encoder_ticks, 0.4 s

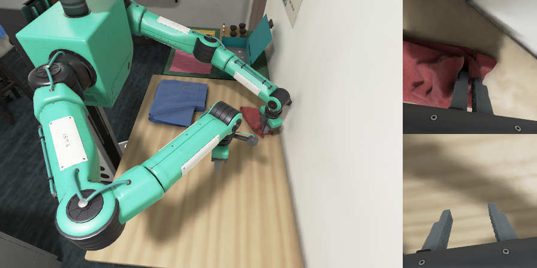R joints 89 57 -91 112 -91 88 -126, 538 -288 169, 0 1 -100, 0 -100 -1, 52. L joints 76 -6 -89 30 76 -81 64, 761 3 16, 1 9 -100, 45 -89 -7, 7. Torso joints 637. Base. Camera 504 -701 804, -4 63 -77, 100 9 3
3061,2701,1008,3318,1011,3048,617,52,2910,1981,1035,2393,2916,1121,2779,7,637,0,0,2048

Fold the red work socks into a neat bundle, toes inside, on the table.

3061,2700,1008,3318,1011,3049,617,52,2907,1989,1033,2406,2912,1118,2790,6,637,0,0,2048
